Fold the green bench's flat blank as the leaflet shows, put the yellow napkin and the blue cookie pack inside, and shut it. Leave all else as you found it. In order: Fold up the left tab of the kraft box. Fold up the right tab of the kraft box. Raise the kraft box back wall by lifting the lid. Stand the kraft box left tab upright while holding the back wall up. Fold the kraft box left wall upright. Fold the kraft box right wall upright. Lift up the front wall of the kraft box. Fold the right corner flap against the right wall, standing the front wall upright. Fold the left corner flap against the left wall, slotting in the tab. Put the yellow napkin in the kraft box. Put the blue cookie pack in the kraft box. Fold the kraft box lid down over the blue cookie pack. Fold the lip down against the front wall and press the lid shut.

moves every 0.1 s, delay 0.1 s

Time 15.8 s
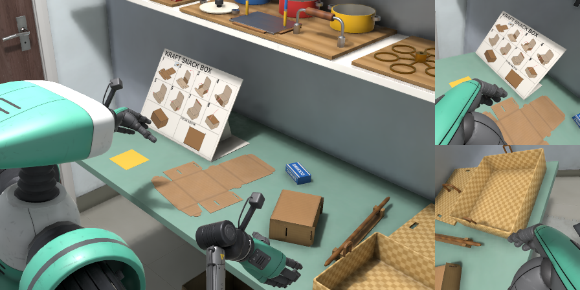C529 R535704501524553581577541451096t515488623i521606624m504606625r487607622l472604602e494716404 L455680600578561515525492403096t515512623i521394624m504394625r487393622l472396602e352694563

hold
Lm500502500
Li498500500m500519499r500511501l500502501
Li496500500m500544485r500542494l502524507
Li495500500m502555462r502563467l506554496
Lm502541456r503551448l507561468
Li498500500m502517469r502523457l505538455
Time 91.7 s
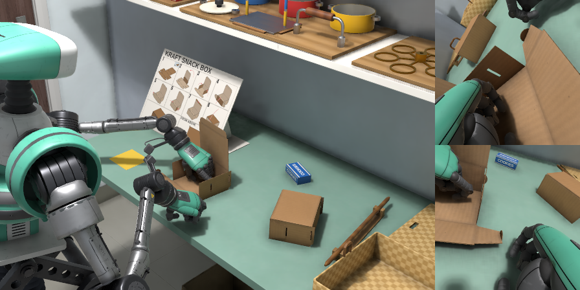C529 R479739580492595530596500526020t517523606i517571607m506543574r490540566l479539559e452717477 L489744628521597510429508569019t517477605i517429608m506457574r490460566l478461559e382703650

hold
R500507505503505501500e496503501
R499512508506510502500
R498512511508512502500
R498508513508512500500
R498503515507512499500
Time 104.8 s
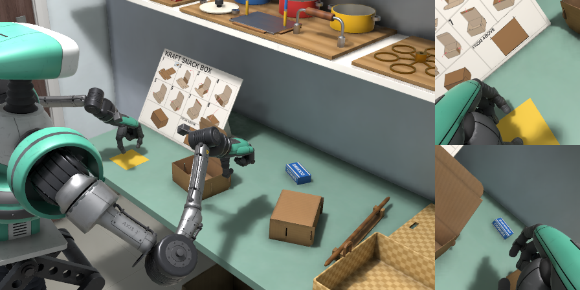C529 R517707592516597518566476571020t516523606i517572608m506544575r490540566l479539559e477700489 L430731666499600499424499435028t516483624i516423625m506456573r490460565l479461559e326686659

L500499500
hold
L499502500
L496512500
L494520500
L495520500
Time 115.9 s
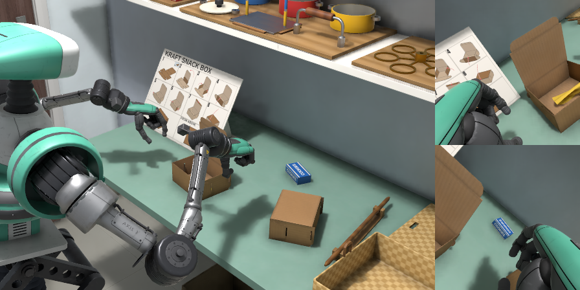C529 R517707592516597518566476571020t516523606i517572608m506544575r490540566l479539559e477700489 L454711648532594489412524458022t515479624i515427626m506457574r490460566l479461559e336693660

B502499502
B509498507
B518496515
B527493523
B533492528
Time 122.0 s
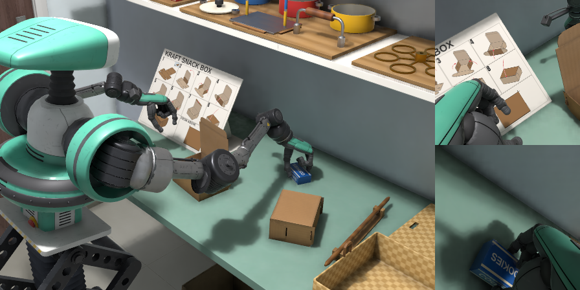C529 R568737637505599484595500532031t515515625i515578626m506544574r490540566l479539560e501689561 L461711668533594493419524446022t515479624i515427626m506457574r490460566l479461559e343693663

Rt500512498i501488498
Rm500500497r500500497l501501497
Rt500511499i501489498m500500497r500500497l501500497
Rm500500497r500500497l500500498
Rm500500497r500500497l500500498
Rm500500497r500500497l500500498
hold
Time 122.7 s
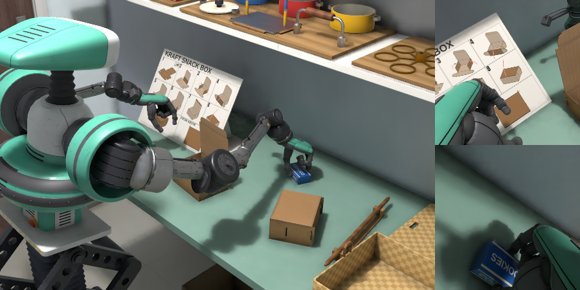C529 R568737637505599484595500532026t515518624i515575625m506544568r490540560l479539555e501689561 L461711668533594493419524446022t515479624i515427626m506457574r490460566l479461559e343693663

Rm500500497r500501498l500501498
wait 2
Rm500501498r499501499l500501499
R500499500
hold
Rr500502499
hold
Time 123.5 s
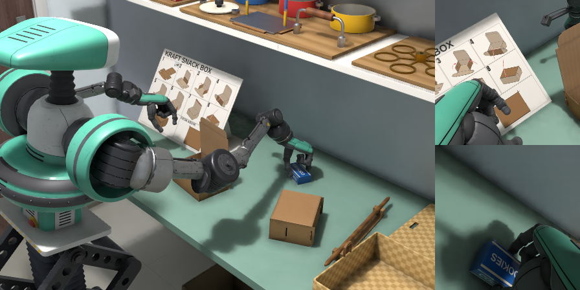C529 R568737637505599484595500532027t515518624i515575625m506545563r490542556l478541551e501689561 L461711668533594493419524446022t515479624i515427626m506457574r490460566l479461559e343693663

hold
R495482497500494500500
R489466493500487500500e514504474
R486460490500482500500e517504468
R483468488500480500500
R483476488500480500500
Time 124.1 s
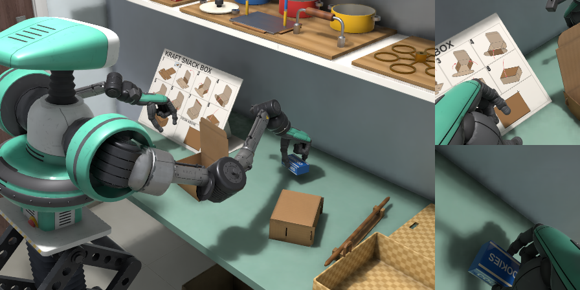C529 R564725634509599485587500549027t515518624i515575625m506545563r490543556l478541551e505690553 L461711668533594493419524446022t515479624i515427626m506457574r490460566l479461559e343693663

R483481489500480500500
R483485489500480501500
R483487489500479501500
R483487489500479500500
R483488489500479500500
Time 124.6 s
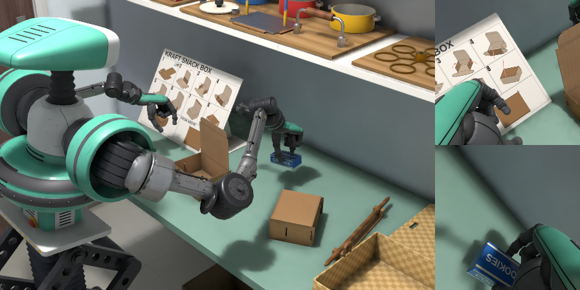C529 R555717629514598489565500576027t515518624i515575625m506545563r490543556l478541551e509694540 L461711668533594493419524446022t515479624i515427626m507457574r490460566l479461559e343693663

R483487489500480501500
R483487489500480501500
R483485489500480501500
R483485489500480500500
R484485489500480500500
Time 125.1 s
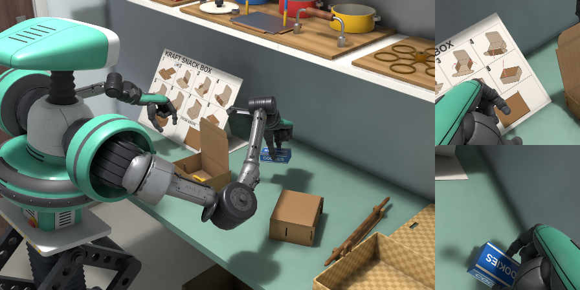C529 R547710624517598494534500594027t515518624i515575625m506545563r490543556l478541551e510694530 L461711668533594493419524446022t515479624i515427626m506457574r490460566l479461559e343693663

R483484489500480501500
R483482489500480501500
R483481489500480500500
R484481489500480500500
R484480489500479501500
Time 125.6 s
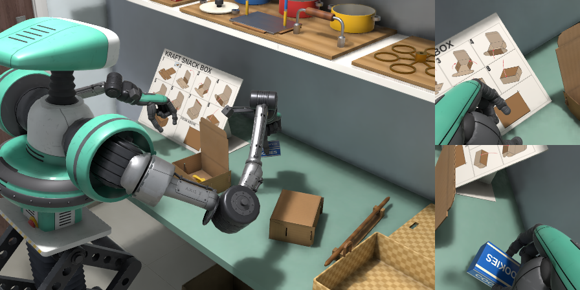C529 R538702619518598501500500600027t515518624i515575625m506545563r490543556l478541551e512692523 L461711668533594493419524446022t515479624i515427626m506457574r490460566l479461559e343693663

R484480489499480501500
R484480489499480500500
R485482490500481500500
R487484491500484501500
R492490494500490501500
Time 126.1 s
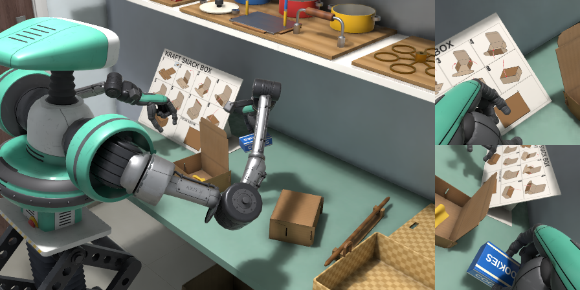C529 R530692614517598506466500594027t515518624i515575625m506545563r490543556l478541551e513689522 L461711668533594493419524446022t515479624i515427626m506457574r490460566l479461559e343693663

R497496498
hold
Rt501512498i501490499
hold
B496501497
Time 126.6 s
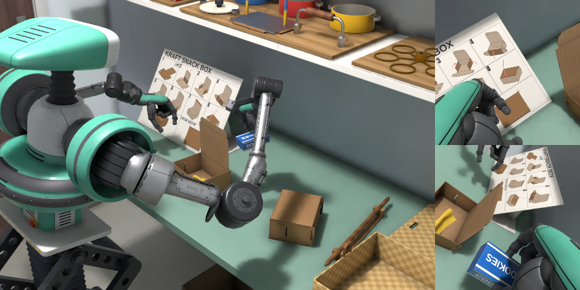C529 R529691613516598507460500592027t515518624i515575625m506545563r490543556l478541551e513688522 L461711668533594493419524446022t515479624i515427626m507457574r490460566l479461559e343693663

B484504487
B468509474
B455513463
B451515460
B456513464
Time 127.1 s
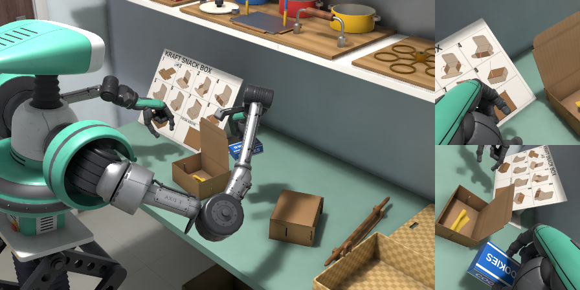C529 R521691597516599506467500595027t515518624i515575625m506545563r490543556l478541551e501688510 L458711657532594490415524453022t515479624i515427626m506457574r490460566l479461559e340693661

B468509474
B485504487
hold
hold
hold
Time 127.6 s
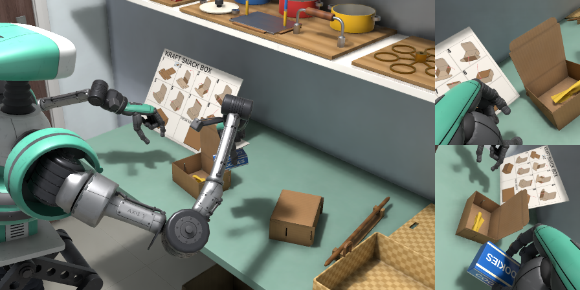C529 R512691584517598505474500596027t515518624i515575625m506545563r490543556l478541551e485688496 L453711648531594489412524458022t515479624i515427626m506457574r490460566l479461559e335693659

hold
hold
hold
hold
hold
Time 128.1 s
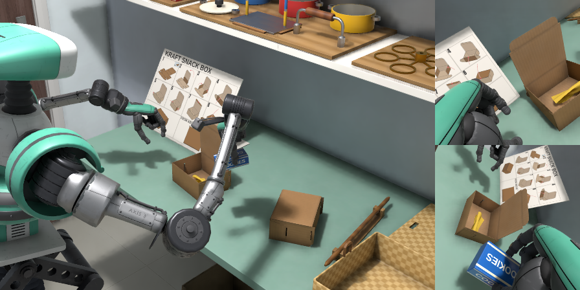C529 R512691584517598505473500596027t515518624i515575625m506545563r490543556l478541551e485688496 L453711648532594489413524458022t515479624i515427626m506457574r490460566l479461559e336693659

hold
hold
R490505513500497500500
R481512528500494500500
R474517539500491500500
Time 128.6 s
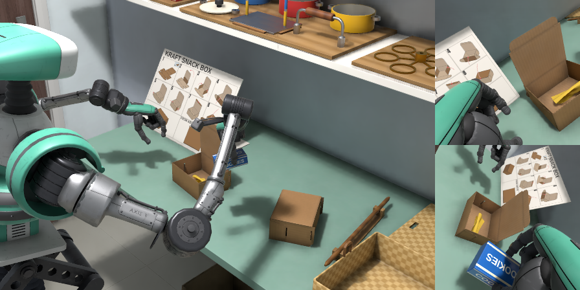C529 R510692588516599505471500596027t515518624i515575625m506545563r490543556l478541551e485688497 L454711648531594489412524458022t515479624i515427626m506457574r490460566l479461559e336693659

R472517542500490500500
R471517543500490500500
R470518542500491499500
R471518542501491499500
R471518541501490500500
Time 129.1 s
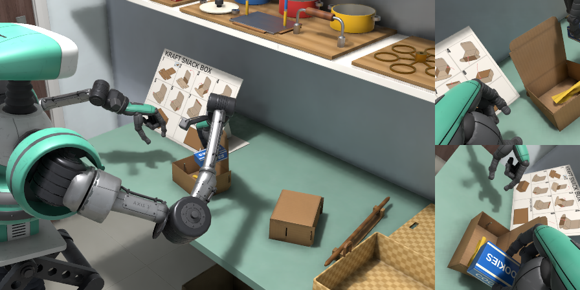C529 R497702609516599507456501590027t515518624i515575625m506545563r490543556l478541551e484692513 L454711648531594489412524458022t515479624i515427626m506457574r490460566l479461559e336693659

R474516538501491500500
R478513532500493500500
R487507519500496500500
hold
hold
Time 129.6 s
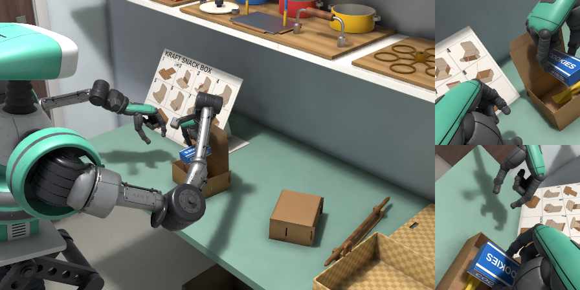C529 R487709625515599509445501584027t515518624i515575625m506545563r490543556l478541551e480693527 L454711648531594489412524458022t515479624i515427626m506457574r490460566l479461559e336693659

R500499499501500500500
hold
R503509502
R509525505
R511541506
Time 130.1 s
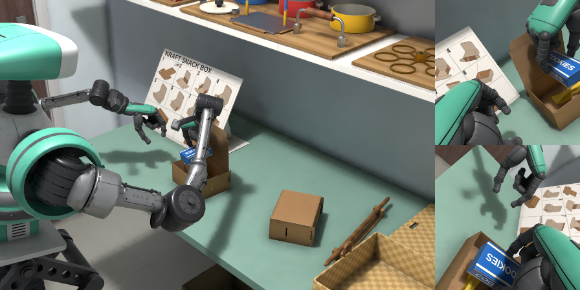C529 R488711625515598510445500584027t515518624i515575625m506545563r490543556l478541551e480693527 L453711648531594489412524458022t515479624i515427626m506457574r490460566l479461559e336693659

R508549505
R504546502
R501536500
R500523500
R499516500
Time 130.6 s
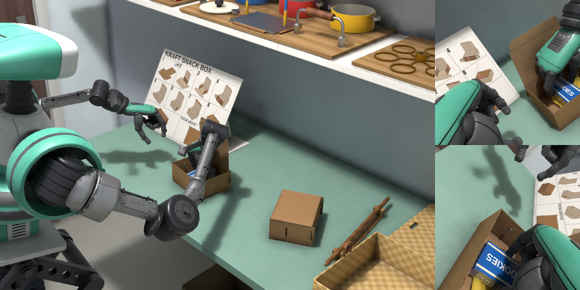C529 R491732627514598509445500584027t515518624i515575625m506545563r490543556l478541551e476700526 L454711648531594489412524458022t515479624i515427626m506457574r490460566l479461559e336693659

R500510500
hold
hold
hold
hold
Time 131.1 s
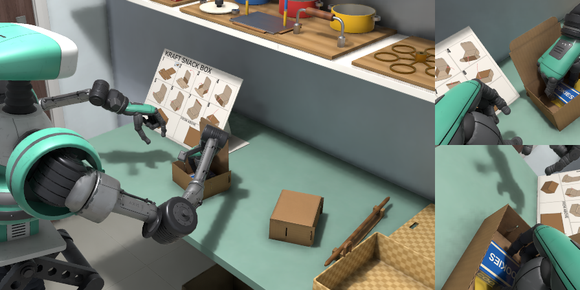C529 R491735627515598510445500584026t515518624i515575625m506545563r490543556l478541551e475701526 L454711648531594489412524458022t515479624i515427626m507457574r490460566l479461559e336693659

R499502499
R500500500500500500500
hold
hold
hold
R500500500
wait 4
Rt501505499i501494499
Rt501500500i500499500
Rt500499500i500501500
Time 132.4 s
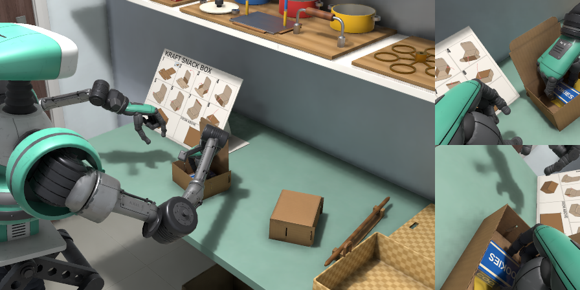C529 R491735627515598510445500584027t515518624i515575625m506545563r490543556l478541551e475701526 L454711648531594489412524458022t515479624i515427626m506457574r490460566l479461559e336693659

Rt500499500i500502500
Rt500498500i500502500
Rt500498500i500503500
Rt500493500i500507500m500499504r500500503l500499501
Rt500494500m500498507r500499504l501498505
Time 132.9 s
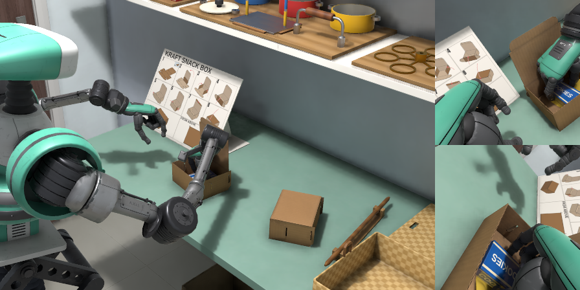C529 R491735627515598510445500584032t515515624i515579625m506545563r490543556l478541551e475701526 L454711648531594489412524458022t515479624i515427626m506457574r490460566l479461559e336693659

Rm500499508r500497505
Rm500500506r500498505l500499503
Rm500501504r500500504l500500502
Rm500500503r500501503l500500502
Rm500500502r500500502
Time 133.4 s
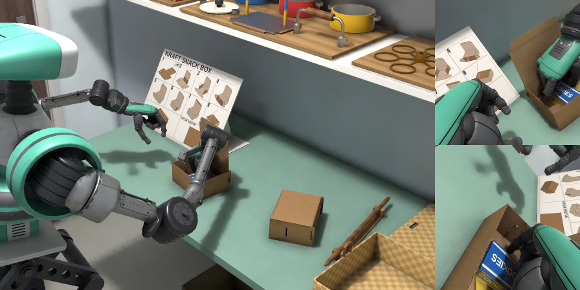C529 R491735627515598510445500584040t515509624i515584625m506544573r490541563l478539557e475701526 L454711648531594489412524458022t515479624i515427626m506457574r490460566l479461559e336693659

Rr500500502l500500502
Rr500499501
R499497499r500499501 Lt500497500i500504500
R494484495l501500501 Lt500495499i500505499
R488468490 Lt501481496i502519495m500500498r500500498l500499499
R483458485500502501500 Lt500497500i500503500m499500500r499500500l500500501
R483459483500505504500 Lt501488497i502512497m500500499r500500499l500500499
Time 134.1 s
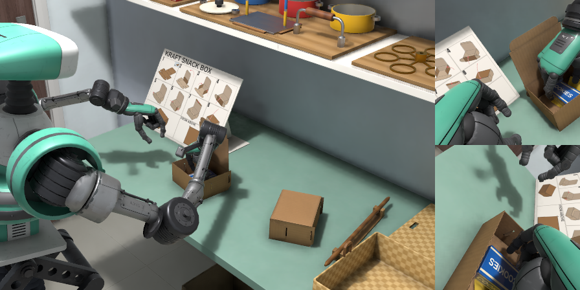C529 R489729625515598510445500584040t515509624i515584625m506543574r490540566l479539559e476701524 L454711648531594489412524458011t515472623i515435624m507457574r490460566l479461559e336693659

R490472485500511507500 Lt500507502i499493502m500500501r500500501l500500501
R498486488501515510500
R503496490501517511500
R505499491501517511500 L502499499l501500500
R505500492501517511500 L512492493500499498500
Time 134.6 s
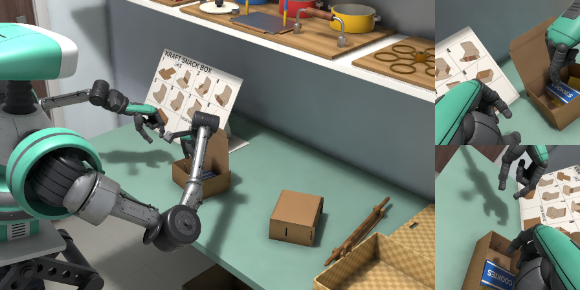C529 R484717618505599510463493593040t515509624i515584625m506543574r490540566l479539560e477702517 L454711648531594489412524458012t515473624i515434625m506457574r490460566l478461560e336693659

R505500492501517511500 L525485486500498496500
R506501491501517511500 L535480480500497495500
R506500491502517511500 L539478478500497494500
R506500490502517511500 L540477477500497494500
R504500490501517511500 L540477477500497493500
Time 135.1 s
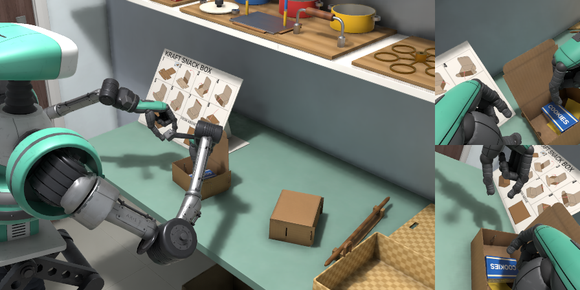C529 R486717614489598514494486599040t515509624i515584625m506543574r490540566l479539560e475706510 L466704641537592489416529455014t515474624i515433625m506457574r490460566l479461560e352702657

R504500491501517511500 L540477477500497493500
R505500491501517511500 L540477477499497493500
R505500491501517511500 L540477478499497494500
R505500491501517510500 L539478478500497494500
R504501491501517510500 L535480480500497494500
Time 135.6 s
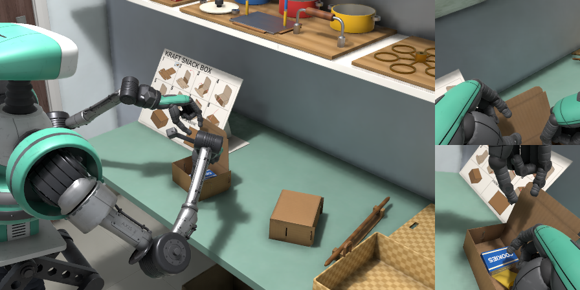C529 R488717610475594522526485595040t515509624i515584625m506543574r490540566l479539560e471710503 L487692629548587490421537451014t515474624i515433625m506457574r490460566l479461560e378705650

R505500490501517511500 L529483483500497495500e530493488
R505500490501517511500 L517490490
R504500491502517511500 L507496496500499498500
R504501491502518510500
R504500491501517510500
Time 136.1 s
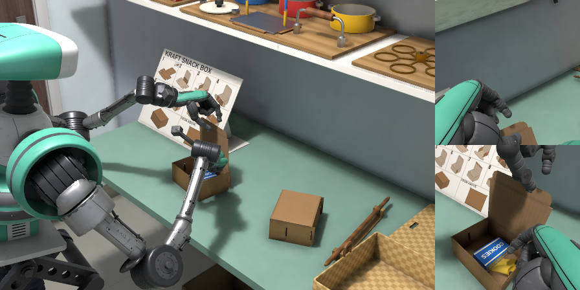C529 R490717605466588533556490582040t515509624i515584625m506543574r490540566l479539560e467713497 L500686622553584492426542448014t515474624i515433625m506457574r490460566l479461560e391702645

R504501490501517511500
R504502491501517511500
R503505493501518509500
R502507494501519506500
R501512496501520504500
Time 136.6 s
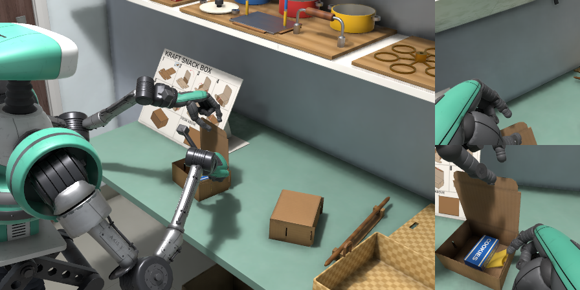C529 R492717601463580547579500561040t515509624i515584625m506543574r490540566l479539560e461717493 L500686622554584492426542448014t515474624i515433625m506457574r490460566l479461560e391702645

R500514499500520502500
R500517501500520501500
R500520502500520500500
R499524504500519500500
R499525506499516500500
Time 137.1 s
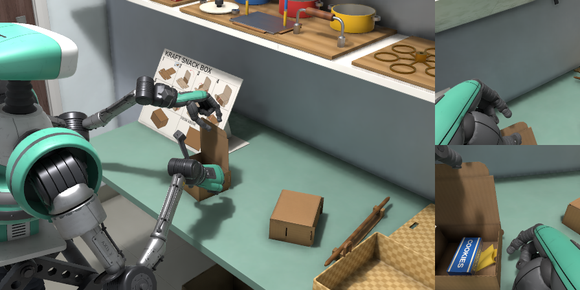C529 R493725601479578558595503530040t515509624i515584625m506543574r490540566l479539560e451723493 L499686622554584492426542448014t515474624i515433625m506457574r490460566l479461560e391703645

R499518505499510500500
hold
hold
hold
R498501503t500503500i500497500 L511499509
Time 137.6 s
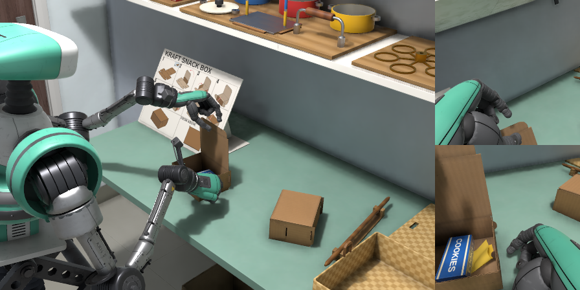C529 R493732603488579560599504516040t515509624i515584625m506543574r490540566l479539560e445726496 L499686622554584492426542448014t515474624i515433625m506457574r490460566l479461560e391702645

R497503507t501515499i502486499m500500498r500501498l500500499 L522499518
R499503508t500504500i500496500m499500500r500501500l500499500 L528500522
R502502506t500499500i500502500m500500501l500500501 L526502519500501500500
R502500503m500500501r500500501l500500501 L519507514
L512513509
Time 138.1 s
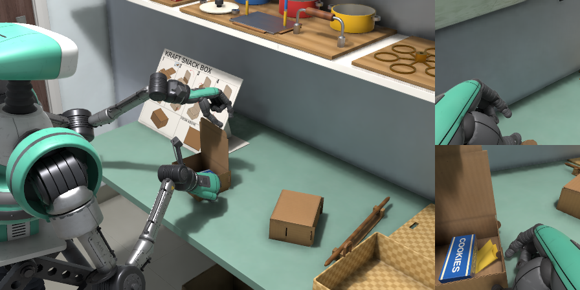C529 R493733606488579560599503516030t515515624i515579625m506543574r490541566l479539560e445727498 L509686629553584492426542448014t515474624i515433625m506457574r490460566l479461560e395699644

R499499500 L503517502
L496516497
L487510491
L480504486e488507503
L474502481498500502500
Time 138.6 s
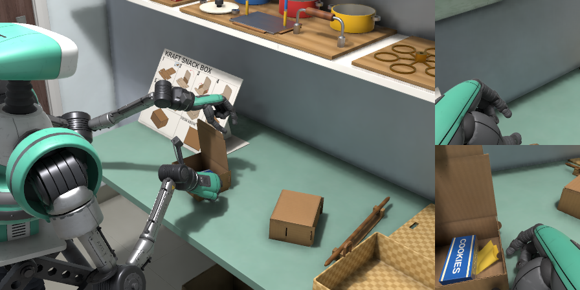C529 R493733606488579560599503516035t515513624i515581625m506543574r490541566l479539560e445727499 L510693630553584492426542448013t515474624i515433625m506457574r490460566l479461560e393702643

L470506478497500505500
L469512477496500506500t499500500
L470518479497500505500
L473524481497500504500
R501499498500499500500 L475529483497500505500
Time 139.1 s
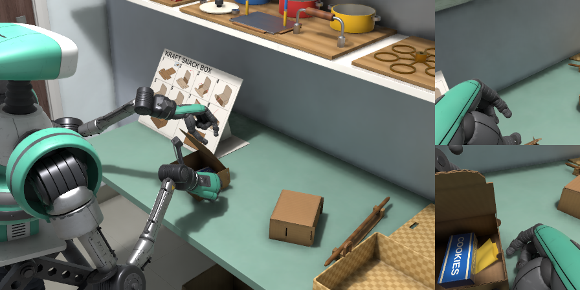C529 R493733606488579560599503516035t515512624i515581625m506543574r490541566l479539560e445727499 L495698620548587488424535446013t515473624i515433625m506457574r490460566l479461560e385708643

R506498490500494500500 L479533485497500505500e481512498
R511495482500488499500t500500501 L483535487496500505500t500501500e482510498
R515494485499484497500 L488536490496500506500
R516493494499482495500 L492532493495500506500t500502500
R516494502498482493500 L495521497497500505500
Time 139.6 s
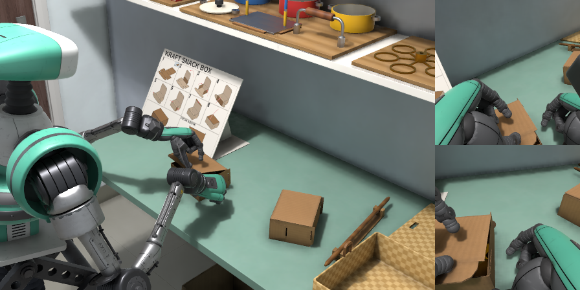C529 R496732601481580557596502529036t515512625i515581625m506543574r490541566l479539560e450724492 L485714612541590483421526444013t515473624i515433625m506457574r490460566l479461560e376714642

R516494506498482493500t500500499
R515494507498482492500
R515494507498482492500
R515495507498483493500
R515495508498482493500 Lt500499500
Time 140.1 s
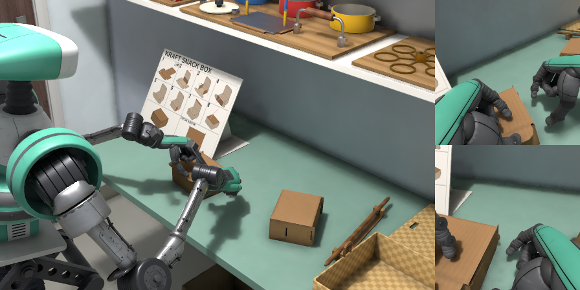C529 R504729603475585547581492558035t515512624i515581625m506543574r490541566l479539560e462716492 L483720612537591481420521444014t515474624i515433625m506457574r490460566l479461560e374715641

R515496510500482494500
R514496511501482495500
R514497512501482495500
R514497513501481495500 L500500500
R511498514501481495500
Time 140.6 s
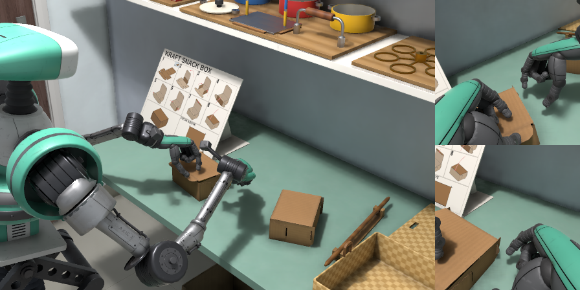C529 R512727607470588537559486580036t515512624i515581625m506543574r490541566l479539560e471710499 L483720612537591481420521444013t515474624i515433625m506457574r490460566l479461560e375715641

R508497515501481496500
R499498517501483496500
R491499519500485497500
R486503515500490498500
R486505510500494499500
